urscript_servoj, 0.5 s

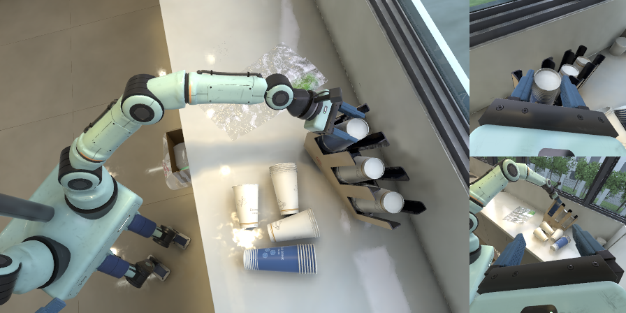R joints -8 -17 -13 129 65 69 38, 266 -70 397, 23 96 -16, 89 -14 43, 94. L joints 43 30 12 56 13 23 127, 550 619 293, 81 29 -50, 20 -95 -23, 54. Torso joints 320. Camera 545 213 1009, -27 25 -93, 84 53 -10
servoj([-0.1393, -0.2906, -0.2182, 2.2431, 1.1269, 1.2022, 0.6656]) # right
rq_move(0) # right
servoj([0.7575, 0.5162, 0.2129, 0.9845, 0.2255, 0.4002, 2.2220]) # left
rq_move(109) # left
set_torso([0.320])

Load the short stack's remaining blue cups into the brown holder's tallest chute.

servoj([0.8087, 0.5451, 0.2686, 0.9776, 0.2569, 0.4256, 2.1489]) # left
rq_move(111) # left
